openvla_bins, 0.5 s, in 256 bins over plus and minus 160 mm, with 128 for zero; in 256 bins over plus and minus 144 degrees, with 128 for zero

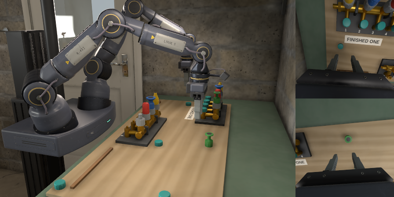R 187 54 953, 2 96 28, -32 27 -91, 46. L 209 -83 1378, 3 96 27, -32 27 -91, 40. Base. Camera 447, -3 -96 -27

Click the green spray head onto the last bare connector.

154 154 112 128 128 128 106 128 128 128 128 128 128 93 128 128 128
